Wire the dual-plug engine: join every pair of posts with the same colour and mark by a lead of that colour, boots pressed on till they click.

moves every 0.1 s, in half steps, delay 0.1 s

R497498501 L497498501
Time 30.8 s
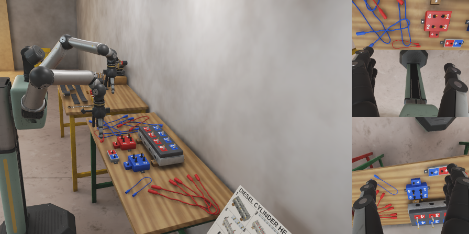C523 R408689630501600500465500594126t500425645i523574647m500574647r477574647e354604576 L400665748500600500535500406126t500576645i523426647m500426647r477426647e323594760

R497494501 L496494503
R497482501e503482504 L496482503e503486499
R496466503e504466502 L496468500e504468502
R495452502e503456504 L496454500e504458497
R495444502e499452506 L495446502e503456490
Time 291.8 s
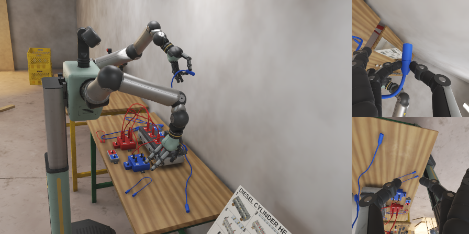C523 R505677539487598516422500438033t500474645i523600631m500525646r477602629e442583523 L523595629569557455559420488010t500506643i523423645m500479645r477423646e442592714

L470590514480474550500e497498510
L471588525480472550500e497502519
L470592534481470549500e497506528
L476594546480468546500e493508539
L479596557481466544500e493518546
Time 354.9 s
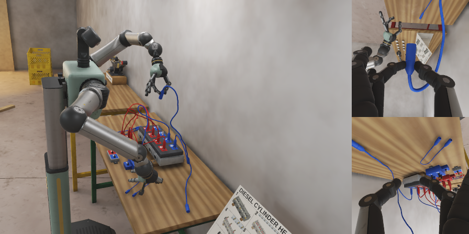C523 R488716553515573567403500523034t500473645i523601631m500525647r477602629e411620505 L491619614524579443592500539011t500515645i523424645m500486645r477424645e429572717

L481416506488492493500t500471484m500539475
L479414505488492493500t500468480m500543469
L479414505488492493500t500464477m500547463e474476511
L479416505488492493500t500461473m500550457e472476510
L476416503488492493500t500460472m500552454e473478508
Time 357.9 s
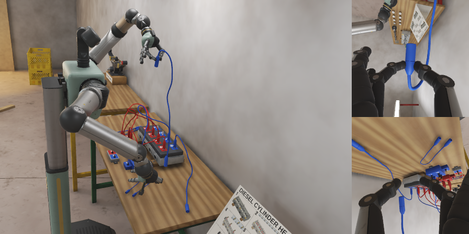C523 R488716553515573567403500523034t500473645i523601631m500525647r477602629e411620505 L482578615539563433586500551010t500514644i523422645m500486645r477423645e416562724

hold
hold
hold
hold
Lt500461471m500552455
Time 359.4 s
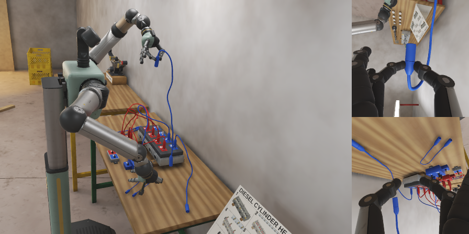C523 R488716553515573567403500523034t500473645i523601631m500525647r477602629e411620505 L482578615539563433586500551010t500513644i523422645m500486645r477423645e416562724

hold
hold
hold
hold
hold
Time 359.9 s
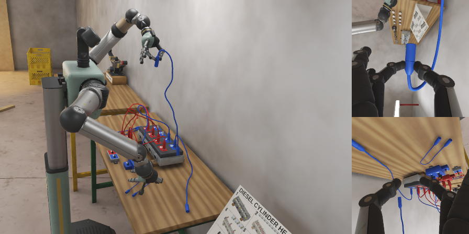C523 R488716553515573567403500523034t500473645i523601631m500525647r477602629e411620505 L482578615539563433586500551010t500513644i523422645m500486645r477423645e416562724

hold
hold
hold
hold
hold
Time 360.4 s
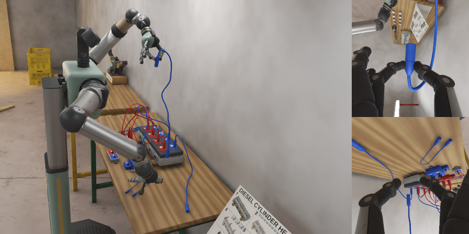C523 R488716553515573567403500523034t500473645i523601631m500525647r477602629e411620505 L482578615539563433586500551010t500513644i523422645m500486645r477423645e416562724

hold
hold
hold
hold
hold
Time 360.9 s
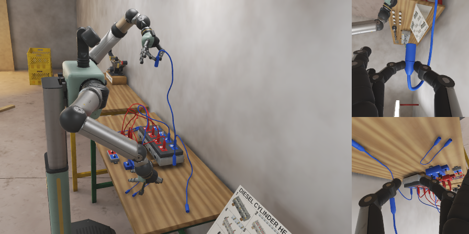C523 R488716553515573567403500523034t500473645i523601631m500525647r477602629e411620505 L482578615539563433586500551010t500513644i523422645m500486645r477423645e416562724

hold
hold
hold
hold
hold
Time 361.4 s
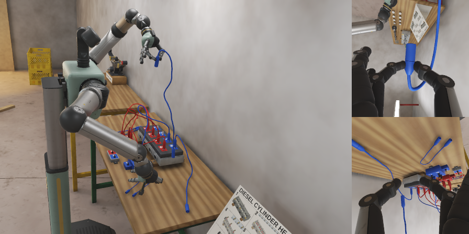C523 R488716553515573567403500523034t500473645i523601631m500525647r477602629e411620505 L482578615539563433586500551010t500513644i523422645m500486645r477423645e416562724

hold
hold
hold
hold
hold
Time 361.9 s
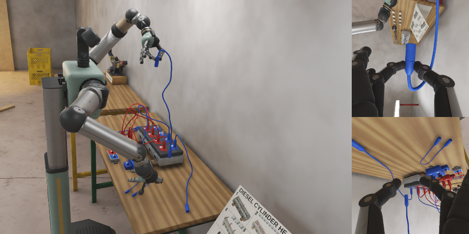C523 R488716553515573567403500523034t500473645i523601631m500525647r477602629e411620505 L482578615539563433586500551010t500513644i523422645m500486645r477423645e416562724

hold
hold
hold
hold
hold
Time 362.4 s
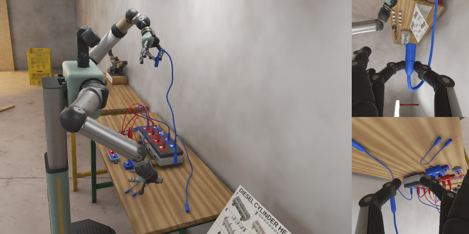C523 R488716553515573567403500523034t500473645i523601631m500525647r477602629e411620505 L482578615539563433586500551010t500513644i523422645m500486645r477423645e416562724

hold
hold
hold
hold
hold
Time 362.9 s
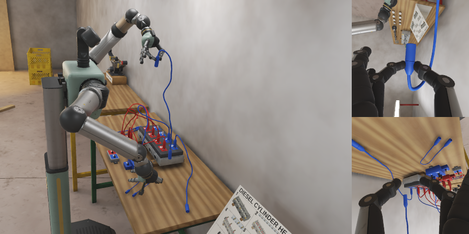C523 R488716553515573567403500523034t500473645i523601631m500525647r477602629e411620505 L482578615539563433586500551010t500513644i523422645m500486645r477423645e416562724

hold
hold
hold
hold
hold
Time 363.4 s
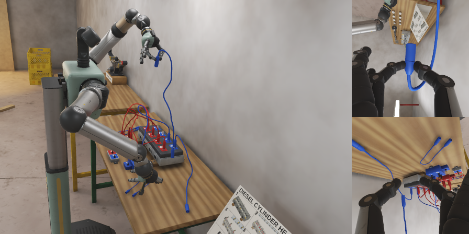C523 R488716553515573567403500523034t500473645i523601631m500525647r477602629e411620505 L482578615539563433586500551010t500513644i523422645m500486645r477423645e416562724

hold
hold
hold
hold
hold
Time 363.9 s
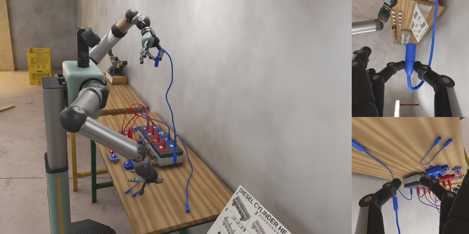C523 R488716553515573567403500523034t500473645i523601631m500525647r477602629e411620505 L482578615539563433586500551010t500513644i523422645m500486645r477423645e416562724

hold
hold
hold
hold
hold
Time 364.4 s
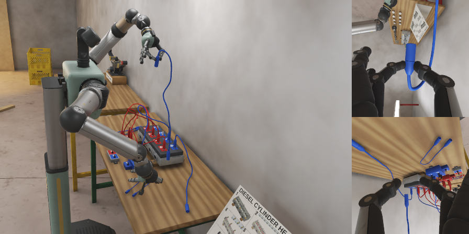C523 R488716553515573567403500523034t500473645i523601631m500525647r477602629e411620505 L482578615539563433586500551010t500513644i523422645m500486645r477423645e416562724

hold
hold
hold
hold
Lm500552456
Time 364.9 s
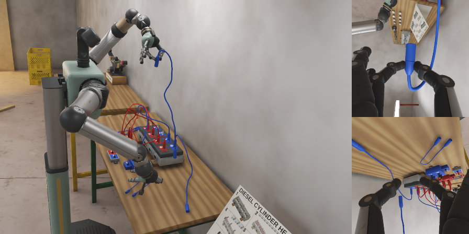C523 R488716553515573567403500523034t500473645i523601631m500525647r477602629e411620505 L482578615539563433586500551010t500513644i523422645m500486645r477423645e416562724

hold
hold
hold
hold
hold
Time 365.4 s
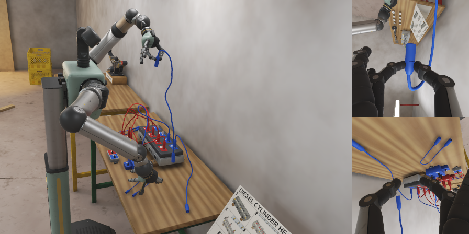C523 R488716553515573567403500523034t500473645i523601631m500525647r477602629e411620505 L482578615539563433586500551010t500513644i523422645m500486645r477423645e416562724

hold
hold
hold
hold
hold
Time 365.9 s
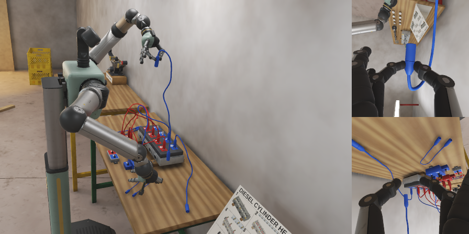C523 R488716553515573567403500523034t500473645i523601631m500525647r477602629e411620505 L482578615539563433586500551010t500513644i523422645m500486645r477423645e416562724

hold
hold
hold
hold
hold
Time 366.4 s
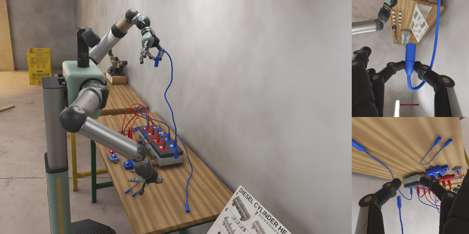C523 R488716553515573567403500523034t500473645i523601631m500525647r477602629e411620505 L482578615539563433586500551010t500513644i523422645m500486645r477423645e416562724

hold
hold
L496514500
L496532500
L497552501500502500500
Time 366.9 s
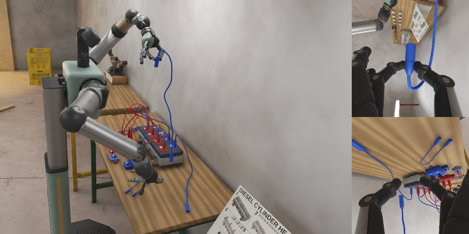C523 R488716553515573567403500523034t500473645i523601631m500525647r477602629e411620505 L482579615539563433586500551010t500513644i523422645m500486645r477423645e417562725

L499564502502502501500
L499572502502502501500
L498570504t500462472m500550460
L496570507501502498500t500466477i500504501m500546468r500503501e517526516
L497570510503504499500t500471482i500506502m500540476r500506502
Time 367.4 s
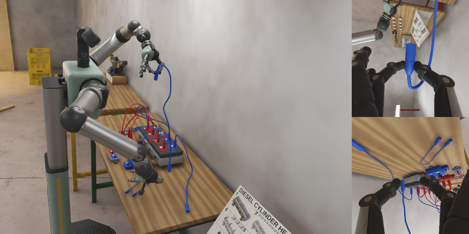C523 R488716553515573567403500523034t500473645i523601631m500525647r477602629e411620505 L483597615538563433587500550010t500513644i523423645m500486645r477423645e423570729

L495572513502504501500t500476487i500506502m500533483
L497570519502504501500t500480490i500502501m500528486r500503501
L495566527i500498499m500529485r500498500
L494564533502504501500
L492560541t500481490i500496499m500530485r500496499
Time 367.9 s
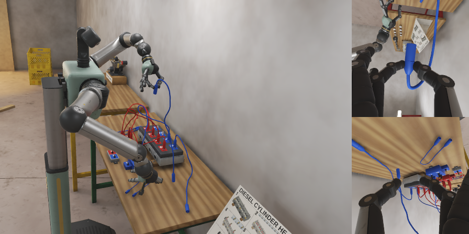C523 R488716553515573567403500523034t500473645i523601631m500525647r477602629e411620505 L483617619536565433588500547011t500513644i523428647m500484646r477427647e426579736

L492554548500504500500e494530542
L490546556500506500500
L489536560502506501500
L490524549i500499499r500499499
L494512533500502500500
